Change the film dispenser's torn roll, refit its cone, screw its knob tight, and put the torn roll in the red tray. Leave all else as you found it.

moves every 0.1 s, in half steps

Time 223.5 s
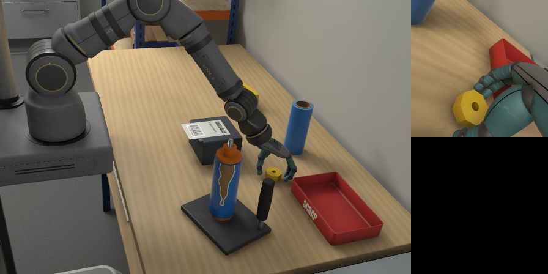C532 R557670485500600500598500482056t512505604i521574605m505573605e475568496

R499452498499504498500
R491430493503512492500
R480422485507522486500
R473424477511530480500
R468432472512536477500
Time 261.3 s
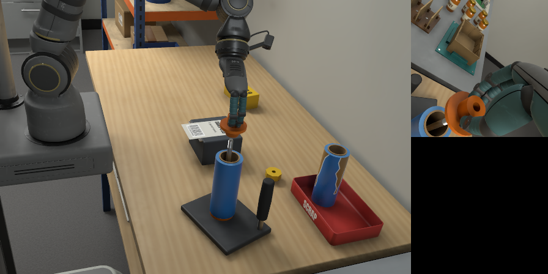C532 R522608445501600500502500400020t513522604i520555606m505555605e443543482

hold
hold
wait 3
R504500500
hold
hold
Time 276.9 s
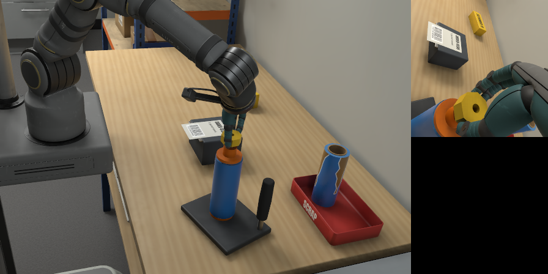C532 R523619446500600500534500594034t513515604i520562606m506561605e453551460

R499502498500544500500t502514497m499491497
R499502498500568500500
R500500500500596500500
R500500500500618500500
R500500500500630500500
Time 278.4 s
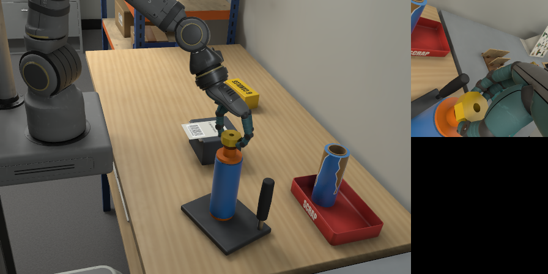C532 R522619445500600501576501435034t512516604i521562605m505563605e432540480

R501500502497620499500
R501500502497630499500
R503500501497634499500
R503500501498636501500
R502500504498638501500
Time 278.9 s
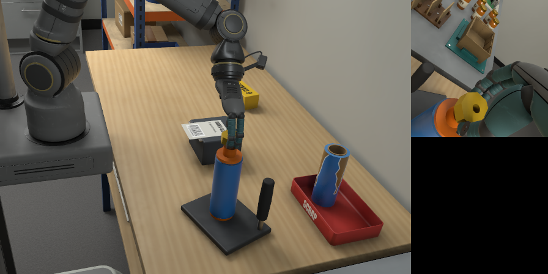C532 R522619445501600501498501400034t512515604i521561605m505562605e446544479

R502500504499638503500
R502500504501638502500e602566480
R503500503501634502500
R503500503501620502500
R503500503501600502500t502509499i499495499m500494498
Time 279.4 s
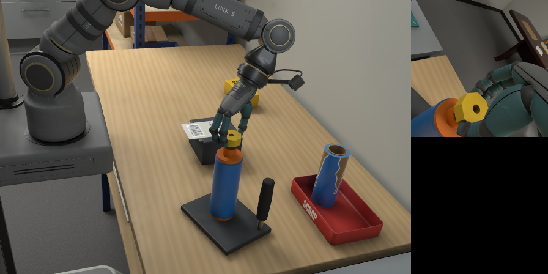C532 R522619445501600500418501442034t512515604i521561605m505562605e466557475

R503500503501572502500t501502500i500499500m500498500
R503500501500548500500t500499500i500501500m500501500
R503500501500526500500t500498500i500501500m500501500
Rt500498500i500502500m500501500
Rt500497500i500502500m500501500
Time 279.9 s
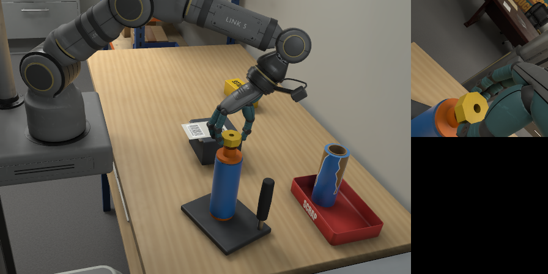C532 R522619445501600500404501473038t511513605i521564605m505565605e471562473

Rt501495500i500506500m500505500
R501500502m500506500
hold
Rt501499500i499502500m500502500
hold
Rm500499500
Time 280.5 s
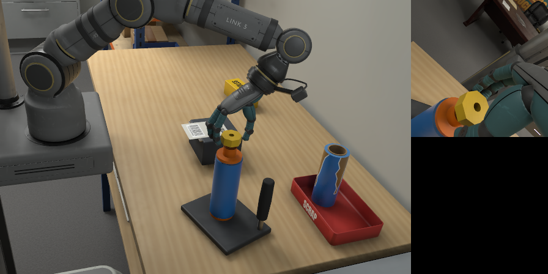C532 R522619445501600500404501474049t513509605i520570605m505570605e471562473

R498498501
hold
hold
R500500500
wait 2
R500498500500494500500
R500498500500486500500
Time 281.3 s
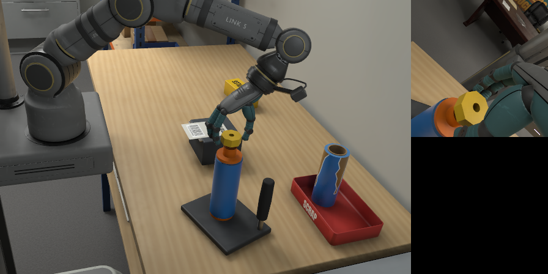C532 R522619445501600500404501473049t513509605i520570605m505570605e471562473

R500496500500464500500
R500498500500440500500
R500498500500410500500
R500498500500386500500
R501498502498370501500e414434518
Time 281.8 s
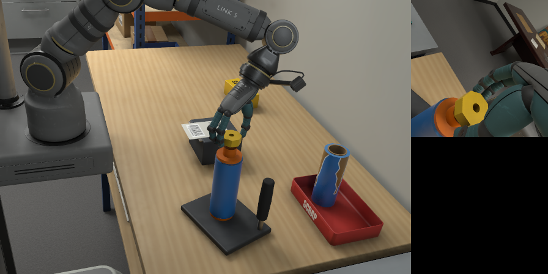C532 R522619445501600501425501434049t513509605i520570605m505570605e464555476

R500498500498364501500
R501498502498362501500
R500498500498362501500
R501500502500362500500
R499500503500362500500
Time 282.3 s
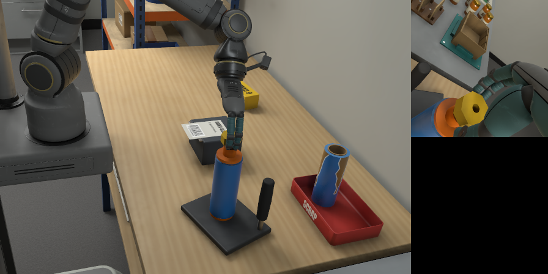C532 R522619445500600500511500401049t513509605i520570605m505570605e444543479

R499500503500368500500
R500500500499380498500
R500500500499390498500
R502498499499402498500
R503498497499410498500
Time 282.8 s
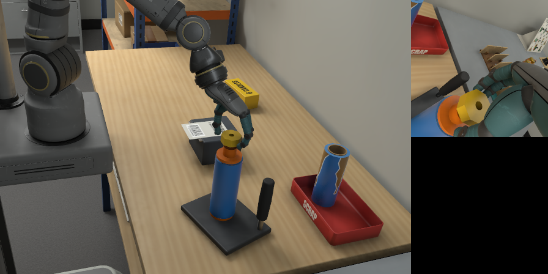C532 R522619446499600501581501442049t513509605i520570605m505570605e431540480

R503496497499414498500
R503498497499412498500
R504498498499406498500
R506498499498398496500
R505498502501386497500
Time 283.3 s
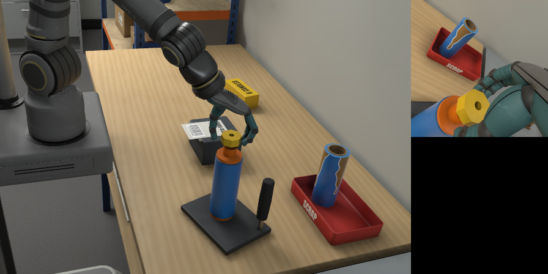C532 R522619445499600500600501501049t513509605i520570605m505570605e433541477

R504498500501374497500
R504498500501366497500
R502498499501362497500
R503500501501360497500
R500500500500360500500
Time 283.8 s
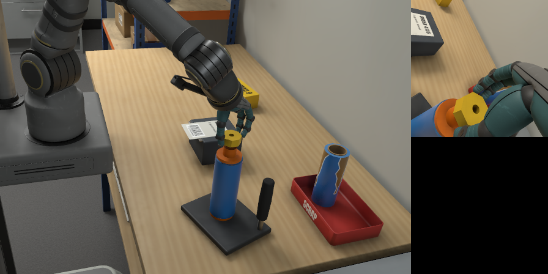C532 R522619446500600500560500580049t513509605i520570605m505570605e448547466

R500500500500360500500
R498500501500362500500
R500500500501374502500
R500500500501392502500t500502500i500498500m500498500
R500500500500420500500t500505500i500495500m500495500
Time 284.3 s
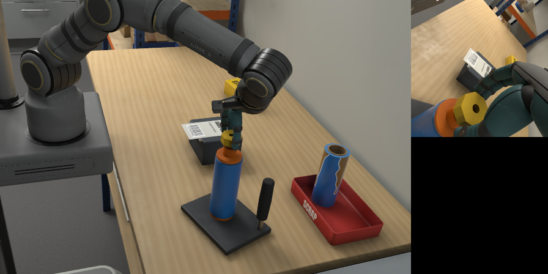C532 R522619446501600500472500596048t513509605i520570605m505569605e464561458

R500498500500446500500m500495500
R501498502500478500500t500505500i500495500m500495500
R501500502500506500500t500504500i500495500m500495500
R500500500500540500500t500504500
R500500500500570500500t500505499m500498499
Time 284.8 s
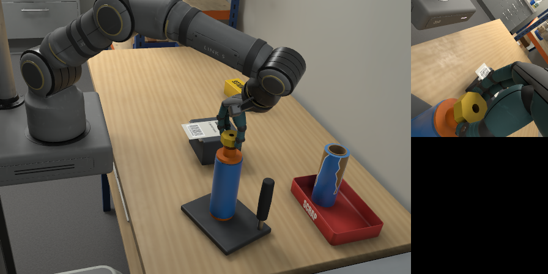C532 R522619446501600500458500591037t513514605i520563606m505563606e466563458

R500498500500602500500t502522495i499490498m500491497
R500498500500626500500t504535487i498483495m499483493
R500498500500640500500t505540483i498480494m499480492
R500498500502646499500i498479494m499479492
R500498500502648499500t505536486i498481495m500481494
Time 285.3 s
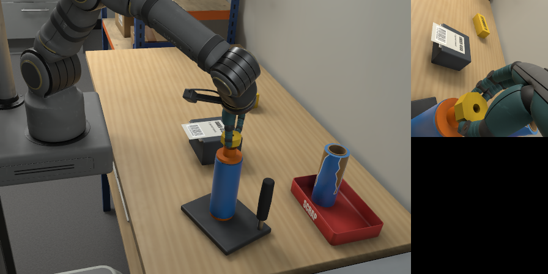C532 R522619445500600499539500592032t512517604i520562605m505562605e453550462

R500498500502650499500t505532489i498483496m500484495
R498498501500650500500t504525493i499487497m500487496
R498498501500646500500t503518496i499491498m499491497
R498498501500630500500t503512498i500493499m499493498
R498498501500610500500t503509499i500495499m500494499
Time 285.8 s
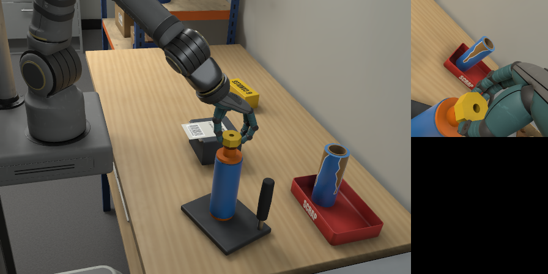C532 R522619445499600500599501514034t512517604i520563605m505563605e435541476

R499498503499592498500t503506499i500495499m500495499
R499500503499584498500i499494499m500493498
R502500504499580498500t502510498i499492498m499491497
R502498504500580500500t503517496i499488497m499488496
R502498504500580500500t503526492i498484496m499484495
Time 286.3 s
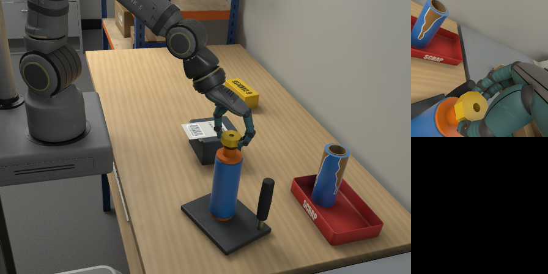C532 R522619445500600501589500454034t512517604i520563605m505563605e430540480

R501498502498592501500t505531489i498481495m500481493
R501498502496610502500
R503496501496628502500t505529490
R503496501496642502500t504527491i498482496m499482494
R503496501496648500500t503524493i498485497m499485496
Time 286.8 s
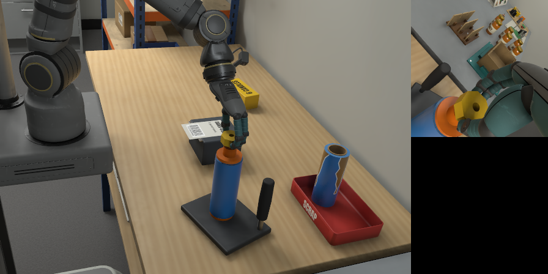C532 R522619445500600502531502405033t514517604i520563605m506563605e439542479

R503496501496650502500t502520495i499487498m499488497e616546485
R501496502496650502500t502516496i499490498m499490497
R501498502499650503500t502511498i499492499m499492498
R501498502499640503500t502509498i499494499m500494498
R501498502501626502500t501507499i499495499m500495499
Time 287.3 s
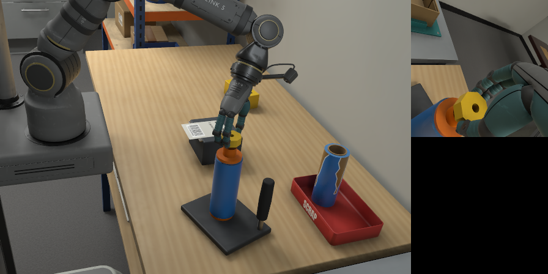C532 R522619445501600500434501425034t514516605i520563605m505562605e461553476

R501498502501600502500t500504500i500497500m500497500
R501498502501570502500t500501500i500499500m499500500
R501498502501542502500t500499500i500501500m500501500
Ri500502500m500501500
Rt500498500i500502500m500502500
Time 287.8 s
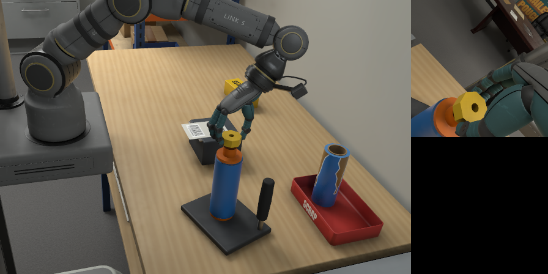C532 R522619446501600500406501466038t513514605i520564606m505564606e470561473

Rt500497500i500503500m500502500
Rt500494500i500506500m500506500
Ri500504500m500504500
Rt500497500
R502500499500498500500
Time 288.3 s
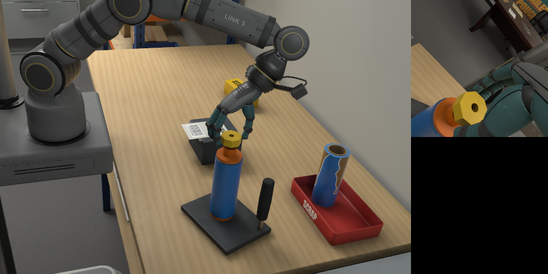C532 R522619446500600500406500467048t513509605i520569606m505569606e470561473

R502500499500492500500
R502500499500478500500
R500500500500454500500
R500500500500426500500
R500500500500396500500
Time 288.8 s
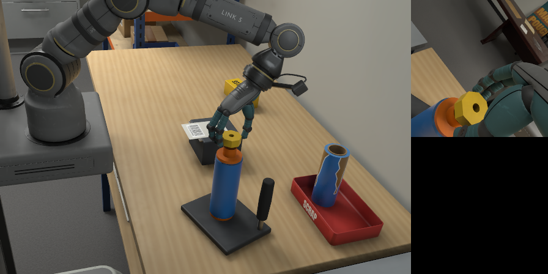C532 R522619445500600501415501448048t513509605i520569606m505569606e467558475

R500500500497374499500
R500498500497360499500
R499498503497354499500
R499498503498352501500
R499500503498352501500
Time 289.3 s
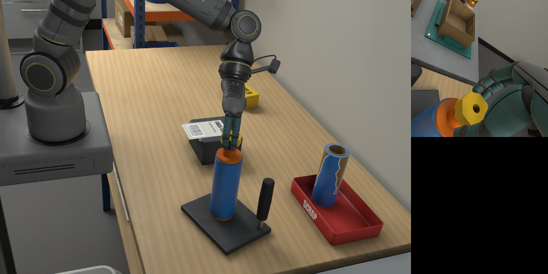C532 R522619445501600500493500400048t513509605i520569606m505569606e448545479

R498500501500354500500
R499500503500360500500
R500500500500376500500
R502498499499394498500
R503498497499410498500
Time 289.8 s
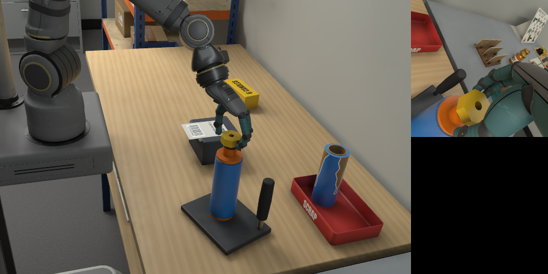C532 R522619446499600501576501435048t513509605i520569606m505569606e431540480

R503498497499416498500
R503498497497418499500
R504498498499418498500
R504498498499418498500
R504498500501406497500
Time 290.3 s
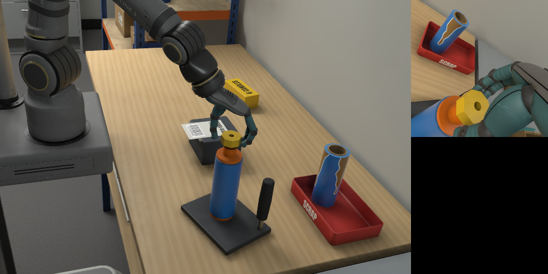C532 R522619445499600500599501486048t513509605i520569606m505569606e432541478

R504498500499384498500
R505498502501366497500e569524442
R504498500501354497500
R502498499501350497500
R500500500501350497500
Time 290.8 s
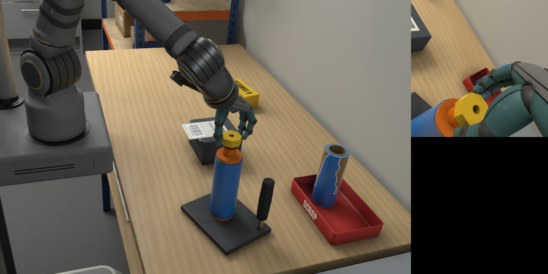C532 R522619446500600499573501569048t513509605i520569606m505569606e445546467

R500500500502350499500
R500500500500352500500
R499500498500360500500
R500500500500376500500
R501500502501400502500t500505500i500496500m500494500
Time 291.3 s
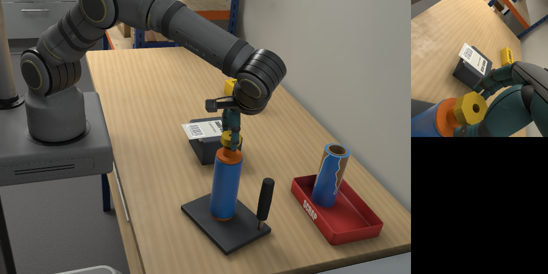C532 R522619445501600500480500598048t513509605i520569606m505569606e462560457

R500498500501430502500
Rt500505500i500495500m500494500
R498498501498494501500t500504500i500495500m500495500
R501500502498526501500t500504500i500495500
R500500500500558500500t500504499m500499499
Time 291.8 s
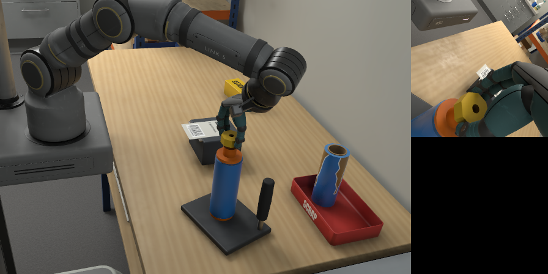C532 R522619446500600500455500590037t513514605i520563606m505562606e467564457

R500500500500590500500t500509498i499496499m500495498
R500500500500618500500t502524494i499489497m500487495
R500498500500636500500t504536487i498482495m499480493
R500498500502644499500t505536487i498482495m499481493
R500498500502648499500m499481493
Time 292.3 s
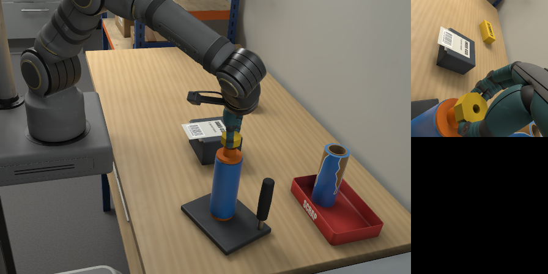C532 R522619446500600499531500595033t512516604i520561605m505561605e454552461

R500498500502650499500t505532489i498485496m499483494
R500498500500650500500t504526492i499488497m500486495
R498498501500648500500t504519495i499491498m500490497
R498498501500638500500t503514497i500493499m500492498
R498498501499618498500t503510498i500495499m499493498
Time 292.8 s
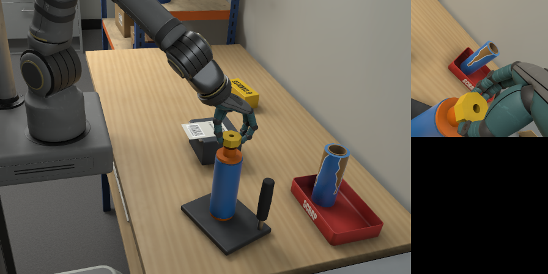C532 R522619445499600500598501521034t512516604i520562605m506562606e436542474

R498498501499598498500t503507499i500495499m499494498
R499498503499586498500t503506499i499495499
R499498503500582500500t503510499i499492499m500490498
R500498504500580500500t503519496i498487498m500486496
R502498504500580500500t504529491i498481496m499481494
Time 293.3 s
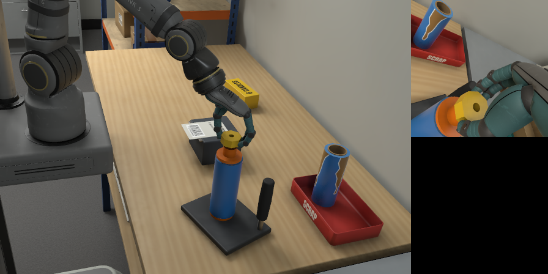C532 R522619445500600501591501458034t513517604i520563606m505563606e430540479

R502498504498584501500t504531489i498480495m499480493
R501498502498602501500t504527491i498482495m499481493
R501498502496622502500t503524493i499485496m500484495
R503498501496638502500t503520495i499486497m500486496
R503498501496646502500t501515496i499489498m500488497
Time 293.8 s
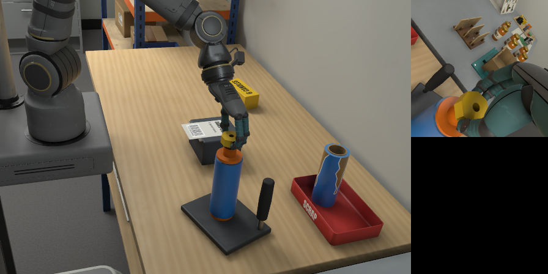C532 R522619445500600502539502408033t514517604i520563605m505563606e438542479

R503496501496648502500t501512497i499491498m500490497
R501498502496650502500t501509498i499493499m500492498
R501498502497650503500t501508499i500494499m500493498
R502498504499646503500t501513498i500493499m500491498
R502498504499632503500t502519496i499490498m499488497e592570476
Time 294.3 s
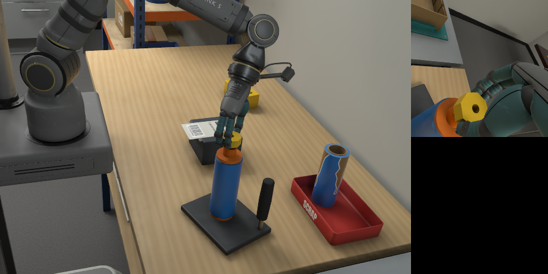C532 R522619445502600500440501420034t513515605i520562605m505562606e460552477

R502496504499612503500t502515497i499492499m500491498
R501496502501582502500t501504499i499498499m500497499
R501498502501554502500t500499500i500501500m500501500
R501498502501528502500t500498500i500501500m500501500
Rt500497500i500502500m500502499
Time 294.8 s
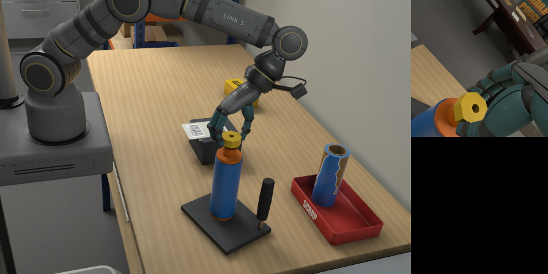C532 R522619445501600500406501465037t513514605i520564605m506564606e470560473

Rt500497500i500503500m500502499
Rt500494500i500506500m500506499
Rt500496500
Rm500504500
Ri500501500
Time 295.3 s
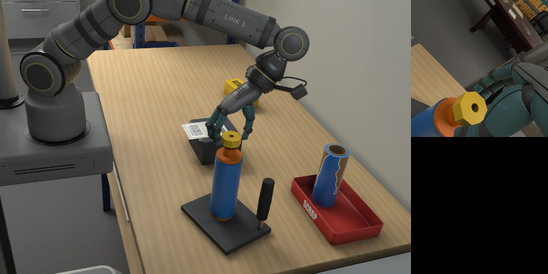C532 R522619446500600500406500466048t513509604i520570605m506570605e470561473

R500500500500494500500
R500500500500486500500
R500500500500464500500
R500500500500438500500
R500500500500408500500
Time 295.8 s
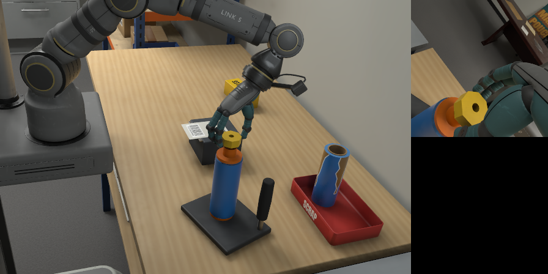C532 R522619446500600500416500446049t513509604i520570605m506570605e468558475

R500500500500382500500
R500498500500364500500
R500498500498356501500
R500498500497352499500
R501500502499352498500
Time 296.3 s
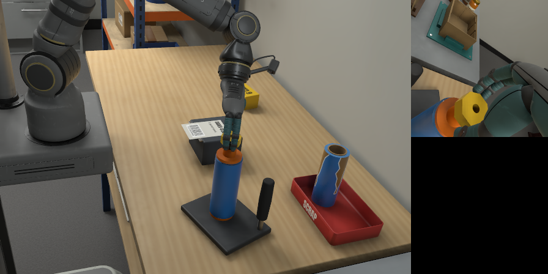C532 R522619445500600500495500400049t513509604i520570605m506570605e450546479

R499500503500354500500
R499500503500358500500
R501500502500368500500
R502500499499388498500
R502498499499404498500
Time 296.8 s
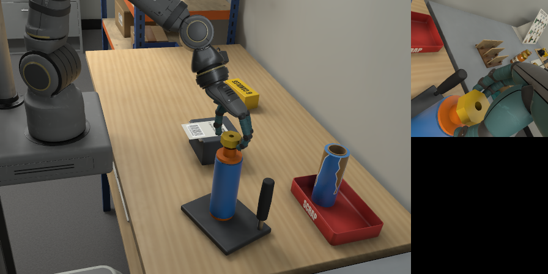C532 R522620446499600501577501436049t513509604i520570605m506570605e432540480

R503498497499414498500
R503498497497418499500
R503498497497418499500
R504498498499418498500
R504498500501412497500
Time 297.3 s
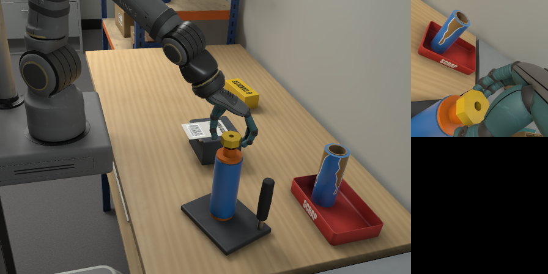C532 R522620445499600500599501487049t513509604i520570605m506570605e431540478

R504498500501392497500
R504496500501372497500
R504496500500358496500
R503498501501352497500e584542427
R503500501501350497500
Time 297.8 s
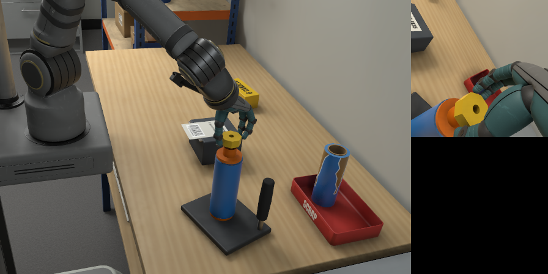C532 R522619446500600499571500570049t513509604i520570605m506570605e444545469

R500500500500350500500
R499500498500352500500
R500500500500356500500
R500500500501370502500
R500500500501388502500t500504500i500497500m500497500
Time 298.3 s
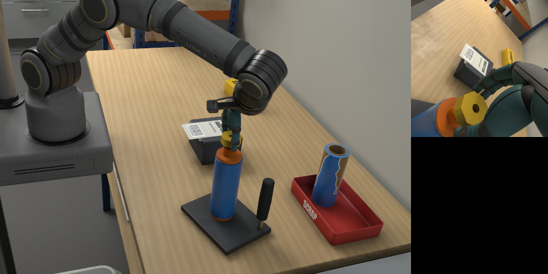C532 R522619445501600500479501598049t513509604i520569605m506570605e461558457

R500498500501418502500t500505500i500495500m500495500
R500498500500450500500t500505500i500495500
R501498502500482500500t500505500i500495500m500495500
R500500500500512500500t500504500i500495500m500495500
R500500500500546500500t500504500i500499500
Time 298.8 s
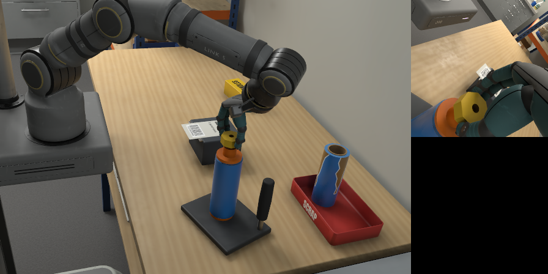C532 R522619446500600500456500590037t513514605i520564606m506563605e467564457

R500500500500576500500t500508499i499496499m500497499
R500500500500608500500t502524493i498488497m499489496
R500498500500628500500t505538485i498480494m499482493
R500498500500642500500t505540483i498480494m499481492
R501498502502648499500i498478494m499480492
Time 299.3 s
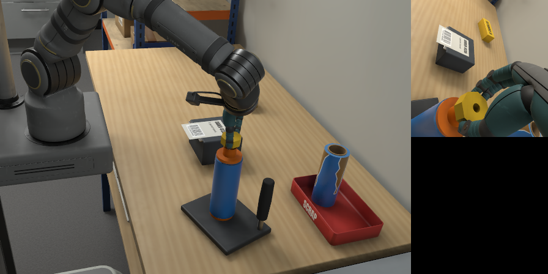C532 R522619445500600499533501594032t512517604i520562605m506562605e455553460

R499498503502650499500t505536485i498480494m499481493
R499498503502648499500t505530489i498484496m499485495
R500498500500648500500t504523493i499488497m499489497
R498498501500644500500t504517496i499491498m499491498
R498498501500626500500t504513498i499494499m499494499
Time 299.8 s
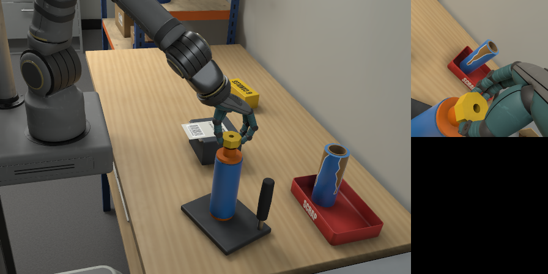C532 R522619445499600500598501519033t511517604i520562605m505563605e437542473

R498498501499606498500t504509499i499494500m500495499
R498498501499590498500t504506499i500495499m500495499
R501500502499584498500t503510498i500492499m500492498
R502500504500580500500t502514497i499489498m499489497
R502498504500578500500t503521494i498485497m499486496
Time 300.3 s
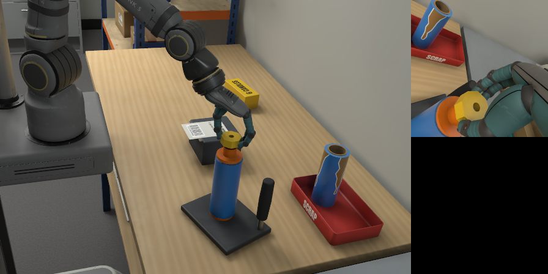C532 R522619445500600501590500457034t513517604i520564605m505564605e430540479

R502498504498580501500t504528491i498482496m499483494
R501498502498596501500
R503498501496616502500t504526492
R503498501496634502500t504524492m500484495
R503498501496644502500t503522494i499485497m500486496
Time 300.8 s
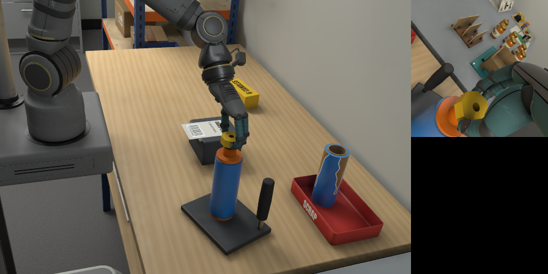C532 R522620445500600502537502407033t513518604i520563606m506563605e436541479

R503498501496648502500t502519495i499487497m500488497
R503498501496648502500t502516496i499489498m499490498
R503498501496648502500t502513497i499491498m499492498
R501498502499648503500t502511498i499493499m499493498
R501498502499638503500t502510498
